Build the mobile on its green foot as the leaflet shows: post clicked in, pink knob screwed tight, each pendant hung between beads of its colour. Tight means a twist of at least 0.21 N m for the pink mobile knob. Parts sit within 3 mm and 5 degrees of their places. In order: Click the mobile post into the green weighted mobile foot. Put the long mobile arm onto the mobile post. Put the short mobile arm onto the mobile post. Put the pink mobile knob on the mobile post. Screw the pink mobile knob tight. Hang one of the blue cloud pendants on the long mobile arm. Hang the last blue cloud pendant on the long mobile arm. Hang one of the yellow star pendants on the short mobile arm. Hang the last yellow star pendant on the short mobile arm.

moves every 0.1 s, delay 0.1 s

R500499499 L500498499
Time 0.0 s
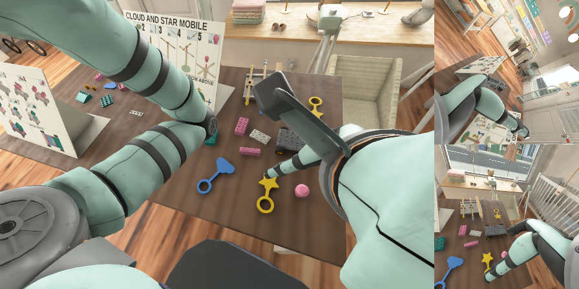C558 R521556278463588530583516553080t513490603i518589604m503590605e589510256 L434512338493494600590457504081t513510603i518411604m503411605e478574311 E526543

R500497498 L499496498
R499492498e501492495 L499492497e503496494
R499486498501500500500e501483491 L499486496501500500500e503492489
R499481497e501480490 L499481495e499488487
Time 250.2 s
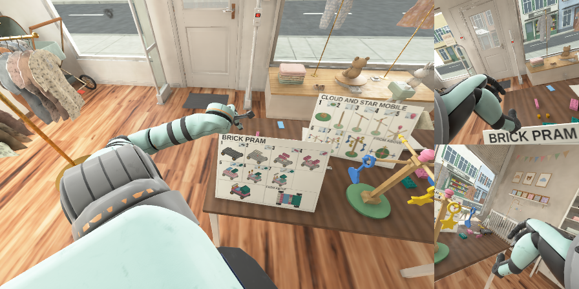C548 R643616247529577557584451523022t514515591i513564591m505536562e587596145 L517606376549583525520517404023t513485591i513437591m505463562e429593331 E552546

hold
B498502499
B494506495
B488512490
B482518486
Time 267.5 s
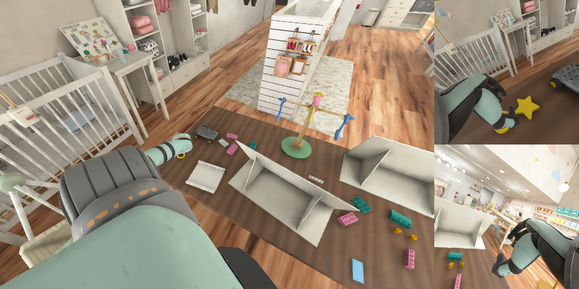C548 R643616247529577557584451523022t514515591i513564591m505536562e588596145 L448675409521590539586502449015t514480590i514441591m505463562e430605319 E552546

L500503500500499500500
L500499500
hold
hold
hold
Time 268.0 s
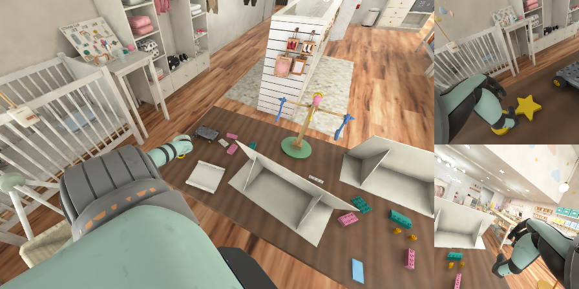C548 R643616247529577557584451523022t514515591i513564591m505536562e588596145 L448676409521590539586502450015t514480590i514441591m505463562e431605320 E552546

L500504499e502499503
L501510499
L501514500
L501517500
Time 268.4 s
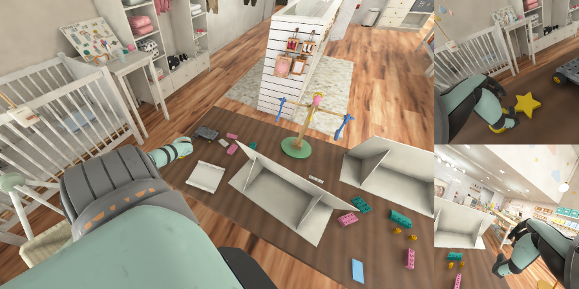C548 R643616247529577557584451523022t514515591i513564591m505536562e588596145 L448680409521590539586502450015t514480590i514441591m505463562e432605321 E552546

L500515499
L500511499
L500507499
L500504499
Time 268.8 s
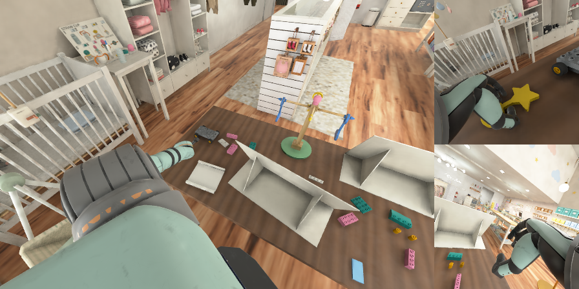C548 R643617247529577557584451523022t514515591i513564591m505536562e587596145 L448687409521590539586502450015t514480590i514441591m505463562e438608322 E552546

L500501499
hold
L499500500
Lt499501501
hold
Lt500498501i500502500
Lt500496501i500504501
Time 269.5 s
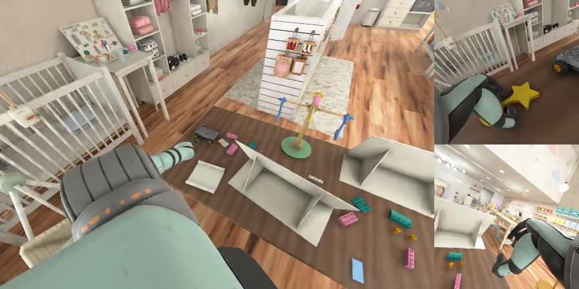C548 R643617247529577557584451523022t514515591i513564591m505536562e587596146 L448687410521590539586502450015t515480590i514442591m505463562e439608322 E552546

Li500504501
Lt500496500i501505500
Li501505500
Li501505500
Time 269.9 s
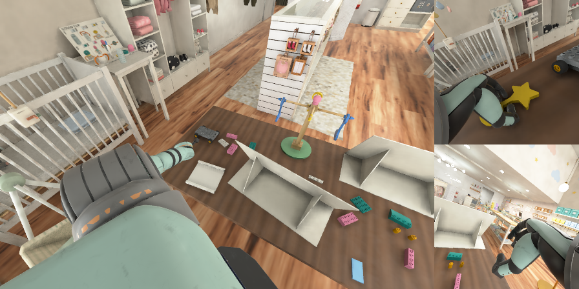C548 R643617247529577557584451523022t514515591i513564591m505536562e587596146 L448687410521590539586502450008t515476590i515447592m505463562e439608322 E552546

Lt499498500i500505500
Lt499497500i500505500
Li500505500
Lt500497501i501505500
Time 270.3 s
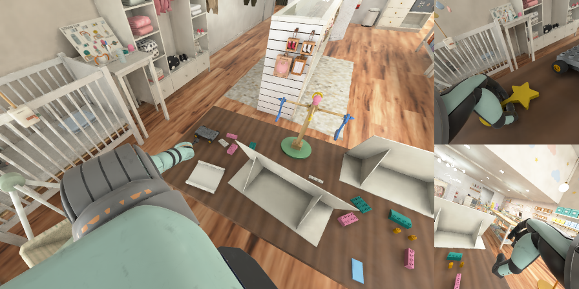C548 R643617247529577557584451523022t514515591i513564591m505536562e587596146 L448687410521590539586502450002t515473590i515453592m505463562e439608322 E552546

Lt500497501i501505500
Lt499500500i500501499
Lt499498499i500502498m500500498
Lt500496498i501503497m500500497
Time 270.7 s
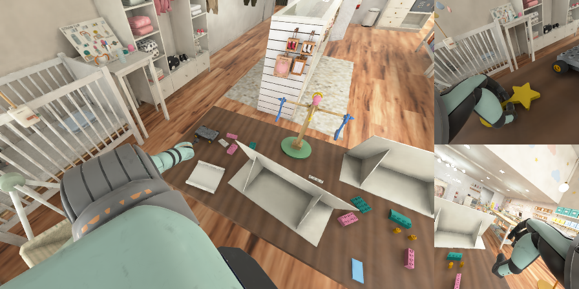C548 R643617247529577557584451523022t514515591i513564591m505536562e587596146 L448687410521590539586502450001t515473590i516455592m505463562e439608322 E552546

hold
Lt500495499i501505498m500500497
hold
Lm500500497
hold
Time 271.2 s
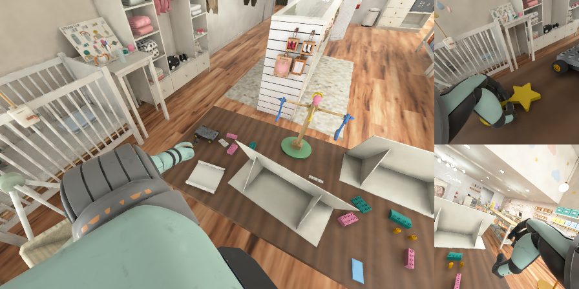C548 R643617247529577557584451523022t514515591i513564591m505536562e587596146 L448687410521590539586502450000t515472590i516456592m506463557e439608322 E552546

L499499500
L499498500m500500498
L499496500
L499492500t500496499i500504498m500500498
L500489499t500498499i500503498
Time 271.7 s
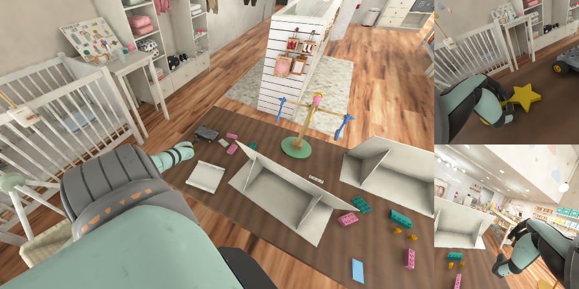C548 R643616247529577557584451523022t514515591i513564591m505536562e588596145 L448686409521590539586502450000t515472590i516455592m506463555e438608322 E552546

L500484498i500502498m500500501
L500478499
L500472499501501500500m500500502e480491497
L501464499502503502500e477488497
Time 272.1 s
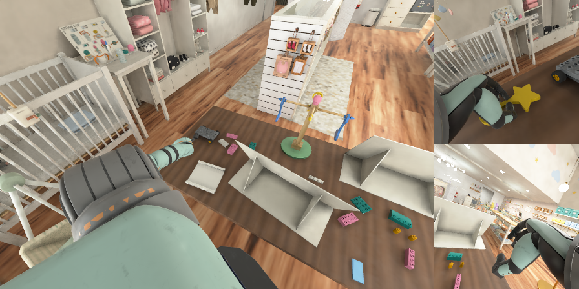C548 R643616247529577557584451523022t514515591i513564591m505536562e587596145 L448677409520590539586503449000t515472590i516455592m506463556e431605320 E552546

L504456499503506504500t501497499i501504499e475486495
L506448498505509507500i501504498e475483496
L509442497506512510500t501496498m500500499e475480497
L513439496507514512500i501504497m500500498e477478499
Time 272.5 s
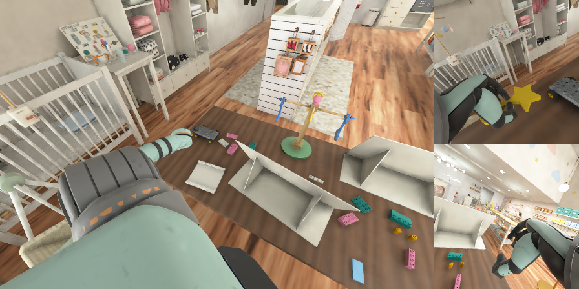C548 R643616247530577557584451523022t514515591i513564591m505536562e588596145 L451655409516589543578515439000t515472590i516455592m506463556e420598318 E552546

L518440495508515513500e481478502
L523441494509516513500m500499498e485478504
L527444493509516513500e489477507
L531445493509517514500e493477510
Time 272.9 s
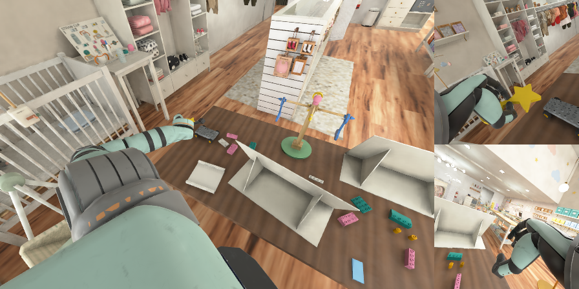C548 R643616247530577557584451523022t514515591i513564591m505536562e588596145 L461630406510586551556537426000t515472590i517455591m506462554e413588320 E552546

L536448492509517514500e498479513
L540452490509517515500e502481516
L544456489510518515500e506482518
L547460489510518515500e511482521
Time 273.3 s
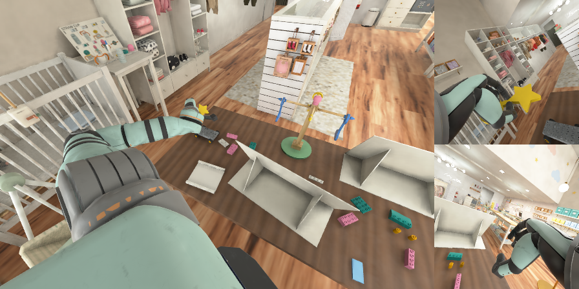C548 R643616247529577557584451523022t514515591i513564591m505536562e588596145 L478608403506579561525558422000t515472590i517455591m506462553e414579327 E552546

L550464488510518515500e516483523
L553468488510519515500
L555472487510519515500
L556476486510520515500
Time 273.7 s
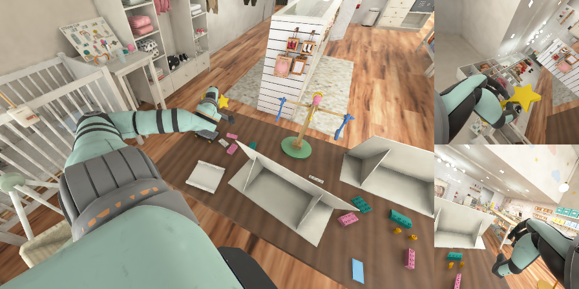C548 R643616247529577557584451523022t514515591i513564591m505536562e588596145 L501594397506570571489571430001t515472590i517455592m506462553e422574337 E552546

L558481486509520516500e529491522
L559485486510520516500e532493521
L559490486510520516500
L560494486510521516500
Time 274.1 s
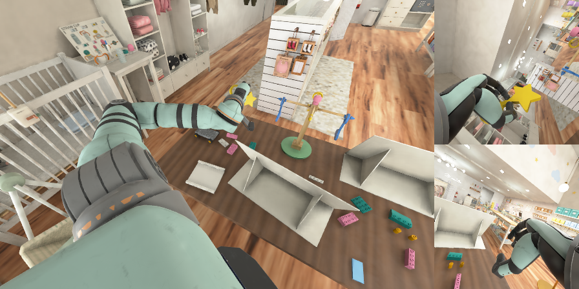C548 R643616247529577557584451523022t514515591i513564591m505536562e587596145 L527588392510561579453573450001t515472590i517455592m506462553e436573345 E552546

L560499486510522517500
L558504486511522517500
L556509486511522517500e534494511
L554514487511522517500
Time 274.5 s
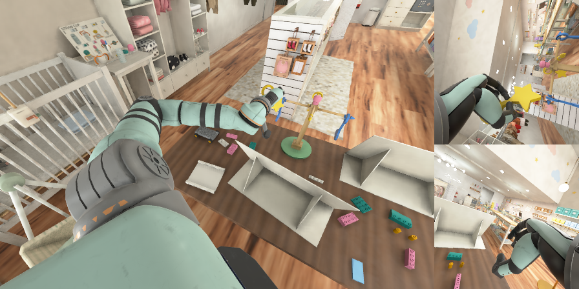C548 R643616246530577557584451523022t514515591i513564591m505536562e587596145 L553590386521552583423562481000t515472590i517455591m506462553e452573350 E552546

L550519488511522518500
L546523489510523518500
L540527490510523518500
L534532492511522518500
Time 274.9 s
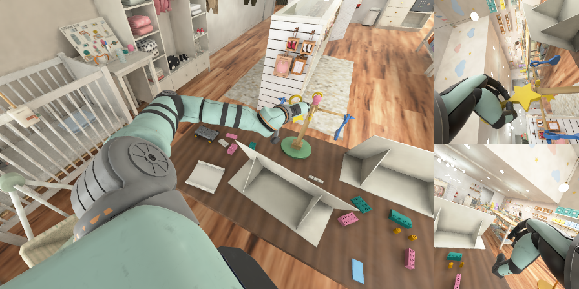C548 R643616246529577557584451523022t514515591i513564591m505536562e587596145 L574601381535545582409538517000t515472590i517455591m506462553e466572352 E552546

L526535494511522518500
L520537496509521517500
L515535501507516513500
L511529505505512510500
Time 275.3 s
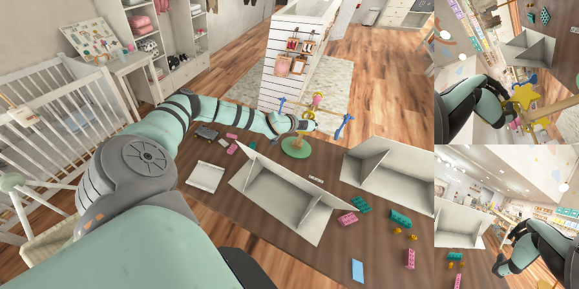C548 R643616246529577557584451523022t514515591i513564591m505536562e587596145 L584615380546543578412514545000t515472590i517456591m506462553e474571352 E552546

L507519505503507506500t502495498i500504498m500500499
L504510505
Lt501496499i500503499
L499499500t500498499i500502499m500500501
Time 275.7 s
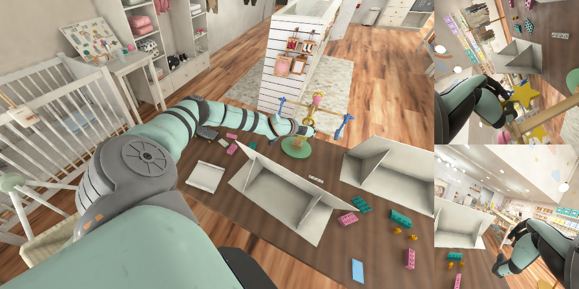C548 R643616246529577557584451523022t514515591i513564591m505536562e587596145 L587623382550543575415506553000t516472590i516455592m506462553e480575350 E552546

Lm500501503
hold
Lm500501503
hold
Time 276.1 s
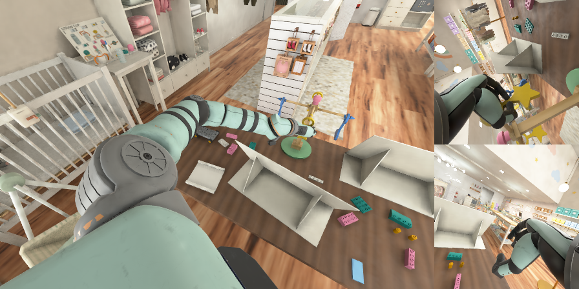C548 R643616246529577557584451523022t514515591i513564591m505536562e587596145 L587623382550543575415506553000t516472590i516455592m506463556e480575350 E552546

hold
L501499501501502501500
L502500504502503502500
L503500507503502502500
L505499509502502502500
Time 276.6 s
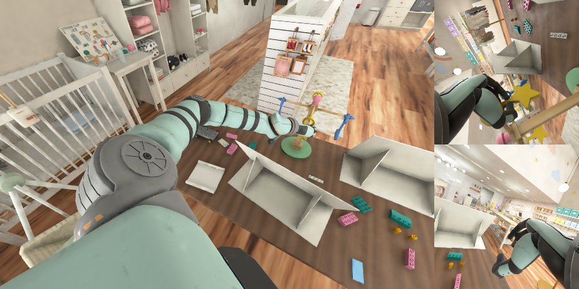C548 R643616246529577557584451523022t514515591i513564591m505536562e587596145 L588624384551543575417503555000t516472590i516455592m506464557e482575350 E552546

L506499511
L506499511
L505499510
L504500508
